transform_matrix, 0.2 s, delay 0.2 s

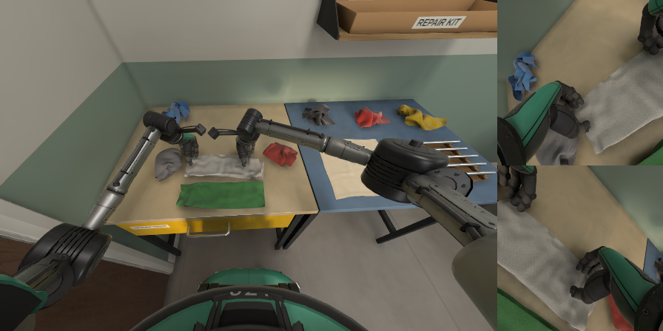R 541 22 801, -24 -3 -97, 96 16 -24, 35, tips 15 22 124, 21 72 125, 4 72 125, -13 73 122, -28 75 109. L 546 220 801, -24 1 -97, -97 5 24, 36, tips 15 -21 124, 21 -72 126, 4 -72 125, -13 -73 122, -27 -75 109. Base. Head 0 46. Camera 128 0 1300, 61 0 -79, 0 -100 0
right matrix: -0.164 0.958 -0.235 0.541 0.986 0.161 -0.033 0.022 0.006 -0.238 -0.971 0.801; gripper: 0.035; thumb: 0.015 0.022 0.124; index: 0.021 0.072 0.125; middle: 0.004 0.072 0.125; ring: -0.013 0.073 0.122; little: -0.028 0.075 0.109
left matrix: -0.053 -0.970 -0.239 0.546 -0.999 0.053 0.009 0.220 0.003 0.239 -0.971 0.801; gripper: 0.036; thumb: 0.015 -0.021 0.124; index: 0.021 -0.072 0.126; middle: 0.004 -0.072 0.125; ring: -0.013 -0.073 0.122; little: -0.027 -0.075 0.109
base: 0.000 0.000 0.000
head: 0.000 0.803

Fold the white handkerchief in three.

right matrix: -0.165 0.957 -0.237 0.531 0.986 0.161 -0.034 0.022 0.006 -0.239 -0.971 0.800; gripper: 0.036; index: 0.020 0.073 0.125; middle: 0.004 0.073 0.125
left matrix: -0.053 -0.968 -0.245 0.538 -0.999 0.052 0.010 0.220 0.003 0.245 -0.970 0.799; index: 0.021 -0.073 0.125
